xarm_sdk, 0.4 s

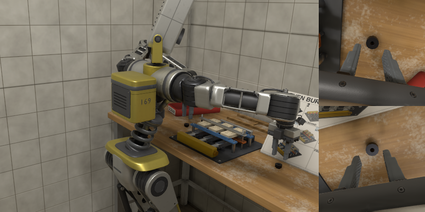R 385 -383 54, 0 0 -100, 0 -100 0, 40. L 385 168 58, 0 0 -100, 1 100 0, 39. Base. Camera -728 -1010 602, 59 75 -29, 79 -61 3
right.set_servo_cartesian([385.1, -382.8, 54.0, 180.0, -0.2, -0.2])
right.set_gripper_position(311)
left.set_servo_cartesian([385.2, 168.3, 57.7, 180.0, 0.1, 179.5])
left.set_gripper_position(304)
base.move(0.0, 0.0, 0.0)

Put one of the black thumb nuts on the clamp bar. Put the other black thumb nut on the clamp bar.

right.set_servo_cartesian([385.0, -382.9, 53.9, 180.0, -0.1, -0.2])
left.set_servo_cartesian([385.5, 169.9, 54.5, 180.0, 0.1, 179.9])
